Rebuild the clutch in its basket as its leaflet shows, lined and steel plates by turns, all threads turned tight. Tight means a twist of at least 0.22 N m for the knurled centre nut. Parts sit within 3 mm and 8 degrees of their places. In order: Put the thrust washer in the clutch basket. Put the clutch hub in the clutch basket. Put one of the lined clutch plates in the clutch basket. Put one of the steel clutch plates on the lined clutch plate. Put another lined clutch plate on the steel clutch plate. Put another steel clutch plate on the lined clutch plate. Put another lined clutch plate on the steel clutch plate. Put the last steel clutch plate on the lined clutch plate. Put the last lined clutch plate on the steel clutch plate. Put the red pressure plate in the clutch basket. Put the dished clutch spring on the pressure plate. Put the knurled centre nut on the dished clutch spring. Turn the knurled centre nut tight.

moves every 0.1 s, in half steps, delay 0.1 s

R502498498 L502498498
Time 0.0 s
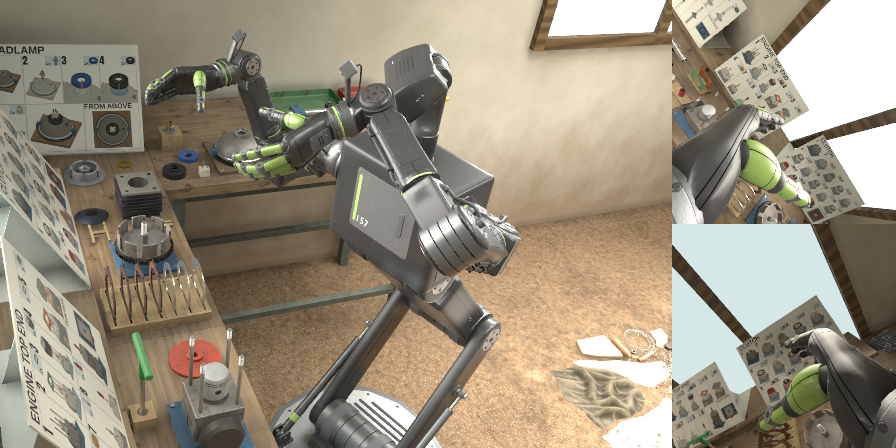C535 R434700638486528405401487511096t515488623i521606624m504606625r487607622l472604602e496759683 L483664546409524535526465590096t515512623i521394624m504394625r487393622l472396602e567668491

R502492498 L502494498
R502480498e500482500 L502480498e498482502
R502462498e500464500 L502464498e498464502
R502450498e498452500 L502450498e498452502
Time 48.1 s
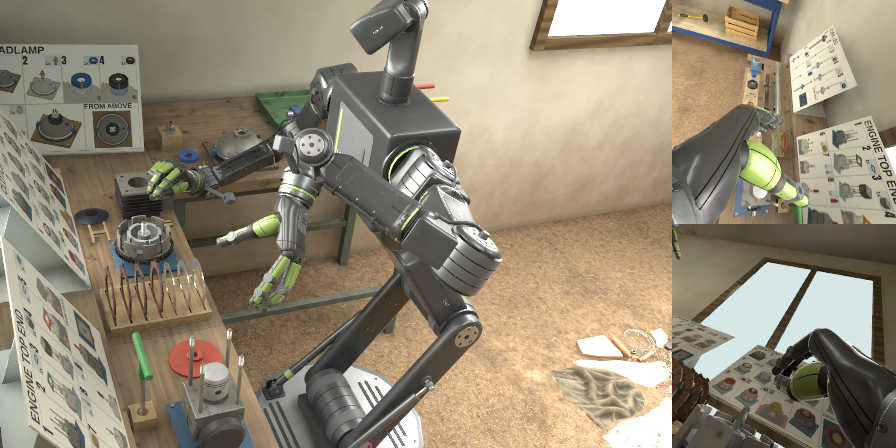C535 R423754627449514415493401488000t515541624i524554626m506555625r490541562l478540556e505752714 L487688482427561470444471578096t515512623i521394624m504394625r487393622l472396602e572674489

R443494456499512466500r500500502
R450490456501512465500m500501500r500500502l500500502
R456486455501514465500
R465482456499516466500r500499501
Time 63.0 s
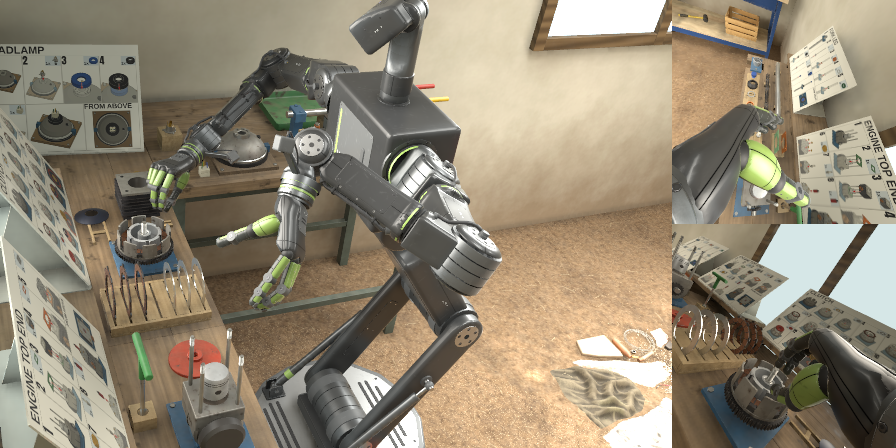C535 R430763628480576438461436434020t515529624i524565625m506563626r490540566l479539560e486714733 L487688482427561470444471577096t515512623i521394624m504394625r487393622l472396602e572674489

R528488456504518466500t501503499m500497499
R528488458504518466500t500499500m500499500
R528488458506518467500t500500501
R528488458506518467500t500500501m500501500
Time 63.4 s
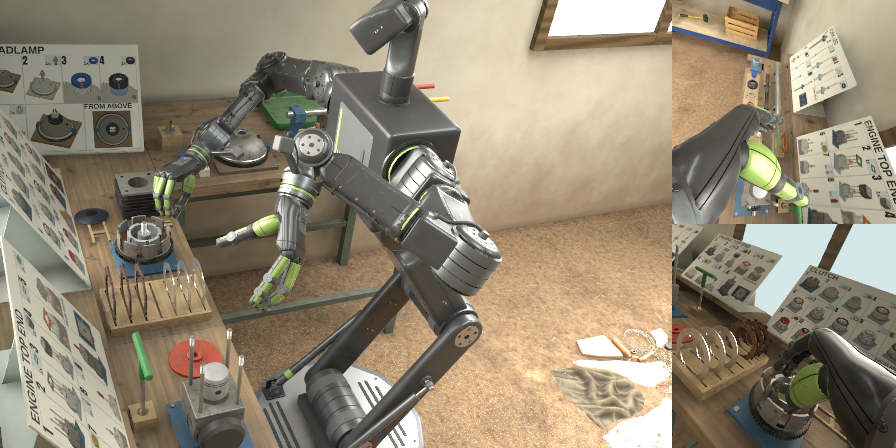C535 R437761619492581442438451439012t515533624i524561625m506559625r490540566l479539560e484717730 L487688482427561470444471577096t515512623i521394624m504394625r487393622l472396602e572674489

R528490458506516467500t500501500
R530490458506516467500
R529490460504518468500
R529490460504518466500
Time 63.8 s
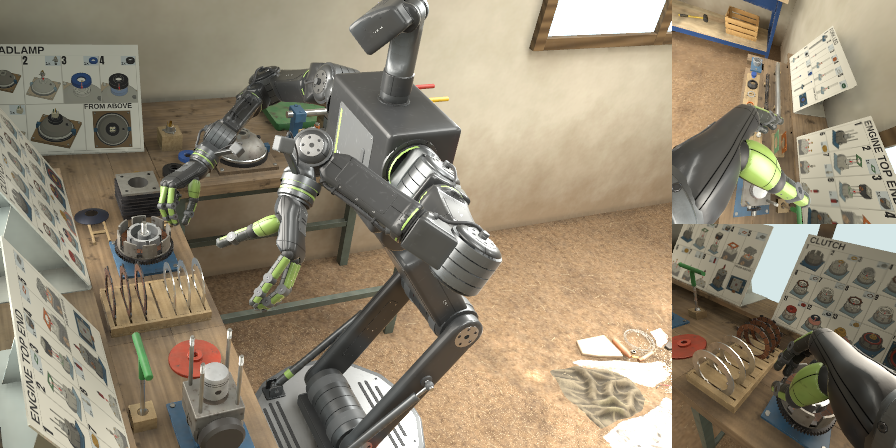C535 R444759610507584447421471445013t515533624i524561625m506560625r490540566l479539560e480725723 L487688482427561470444471577096t515512623i521394624m504394625r487393622l472396602e572674489

R528492458506516467500
R528498458505514470500
R527508459505514474500
R522524465505508485500
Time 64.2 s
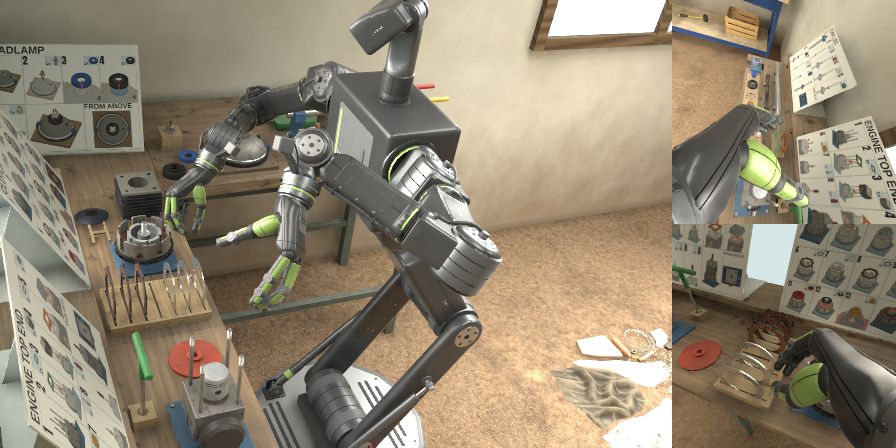C535 R450758601521583448411494455013t515533624i524561625m506560625r490540566l479539560e476735712 L487688482427561470444471577096t515512623i521394624m504394625r487393622l472396602e572674489

R517530474502502495500
R510520487
R504506498
hold
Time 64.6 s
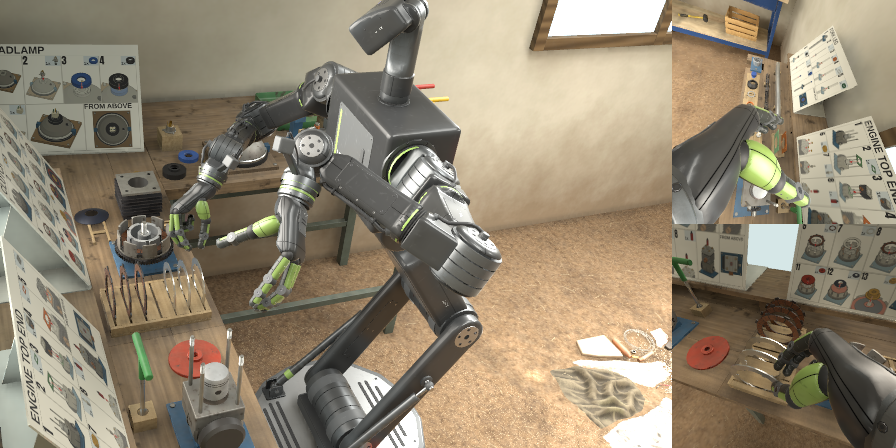C535 R454763595525582449409501458013t515533624i524561625m506560625r490540566l479539560e475742705 L487688482427561470444471577096t515512623i521394624m504394625r487393622l472396602e572674489

hold
hold
hold
R504510494
R510522487
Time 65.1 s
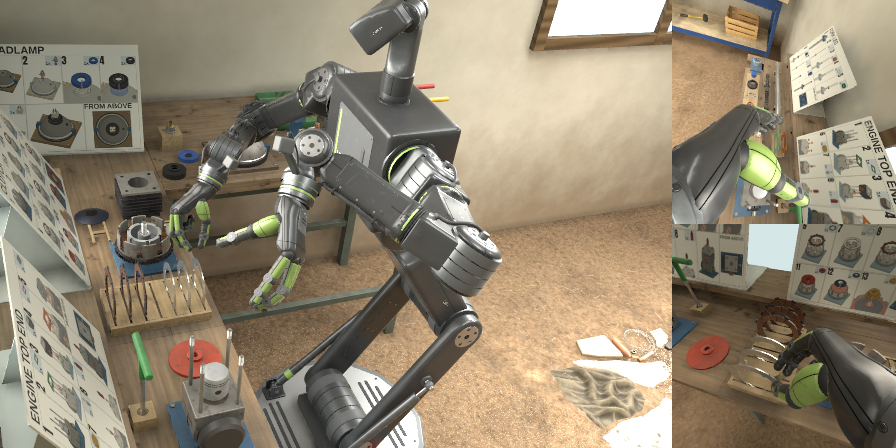C535 R454763595525582449409501458013t515533624i524561625m506560625r490540566l479539560e476742705 L487688482427561470444471577096t515512623i521394624m504394625r487393622l472396602e572674489

R513526484
R512524487
R508514493
hold
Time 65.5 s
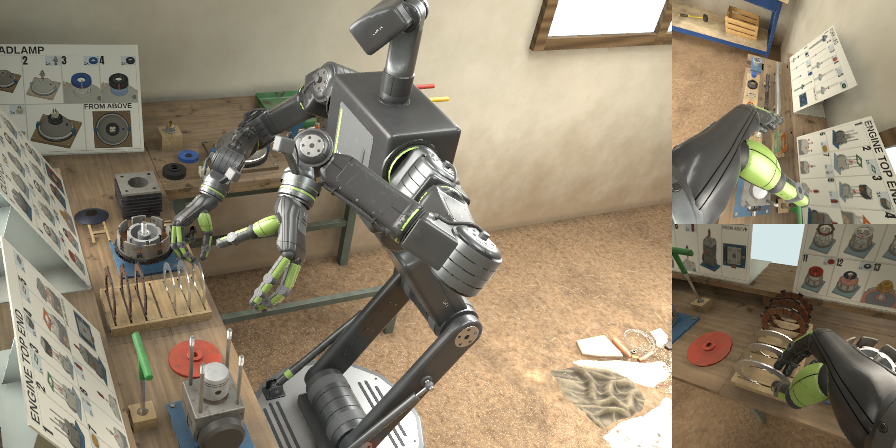C535 R456768591525582449409501458013t515533624i524561625m506560625r490540566l479539560e477745702 L487688482427561470444471577096t515512623i521394624m504394625r487393622l472396602e572674489

hold
Rt500505500i500495500m500496500
hold
Ri500495500m500496500
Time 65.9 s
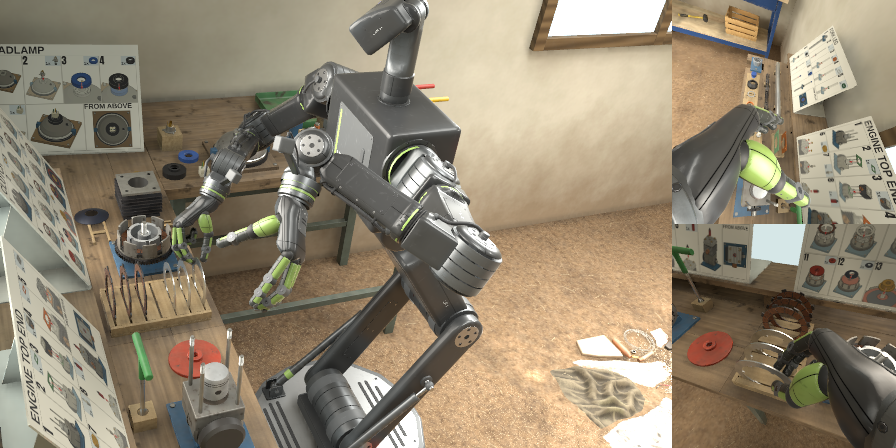C535 R456769591525582449409501458009t515535624i524559626m506559625r490540566l479539560e478746702 L487688482427561470444471577096t515512623i521394624m504394625r487393622l472396602e572674489

Rt500504500i500495500m500496500
Rt500504500i500495500m500496500
Rt500504500i500495500m500496500
Rt500502500i499498500m500499500
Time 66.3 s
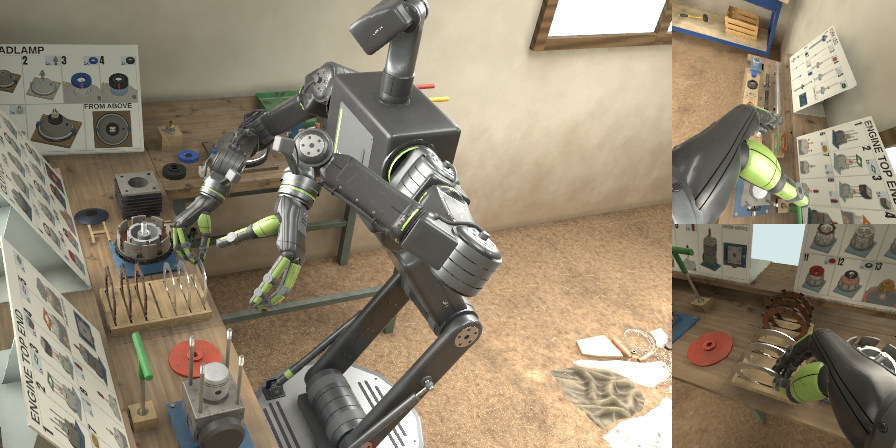C535 R456768591525582449409501458000t515539625i524554626m506555625r490540566l479539560e478746702 L487688482427561470444471577096t515512623i521394624m504394625r487393622l472396602e572674489

Rt500506497i499496498m500498498r500500499l500500499
Rt501511496i498494497m500496497r500500497l500500498
Rt501514494i498492496m500494496l501500497
Rr500500497
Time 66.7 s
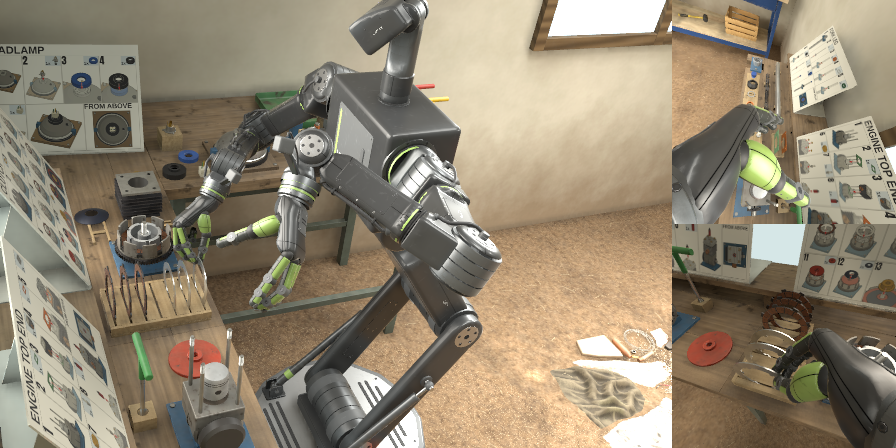C535 R456769591525582449409501458000t515541624i524553626m506554625r490540564l479539558e478746702 L487688482427561470444471577096t515512623i521394624m504394625r487393622l472396602e572674489

R501494502r500500497l501501497
R501476502m499494498
R498456505497500503500r500500497l500500498
R494438511496500510500t502512496r499500497l500500498e483478511
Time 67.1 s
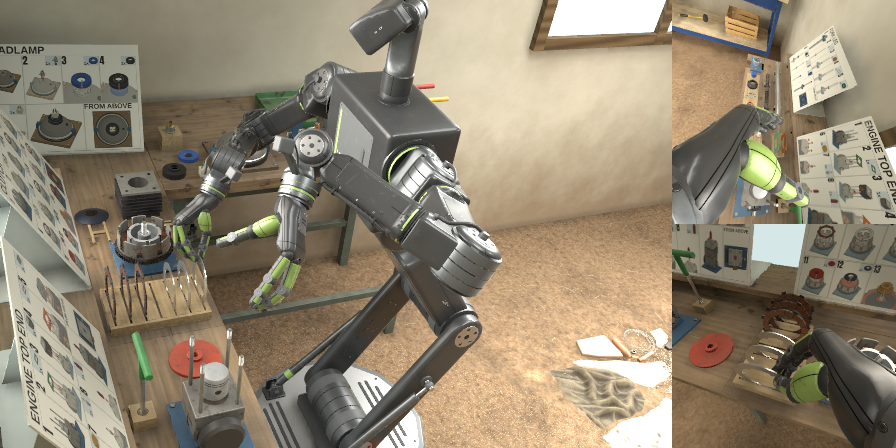C535 R456766591524582448409501458000t515541624i524553625m506554624r491540561l479540555e477746701 L487688482427561470444471577096t515512623i521394624m504394625r487393622l472396602e572674489

R490430517492500518500e487474520
R484426524488498524500r500501497l500501498
R481428527488494529500
R481442527486490529500
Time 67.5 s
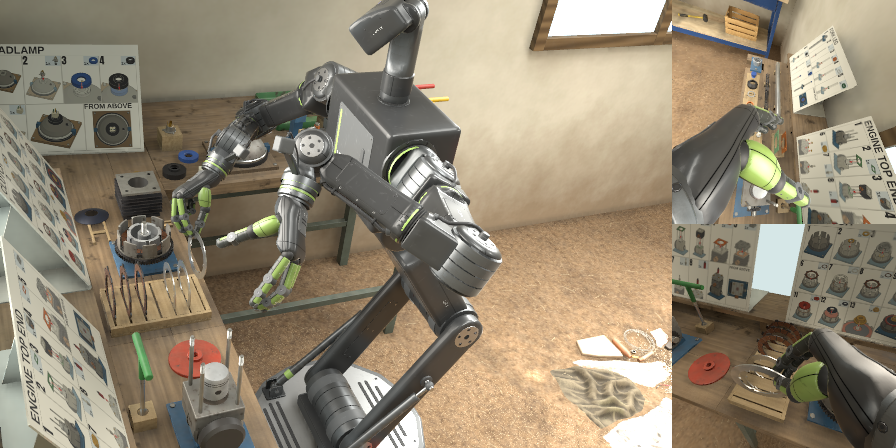C535 R452751595513581443411485458000t515541624i524553625m506554625r490540558l479540553e475740706 L487688482427561470444471577096t515512623i521394624m504394625r487393622l472396602e572674489

R482458525485486528500r499501499l500501499
R482474525485482528500
R484486524485480526500
R484494524484478524500r500501499l500501499
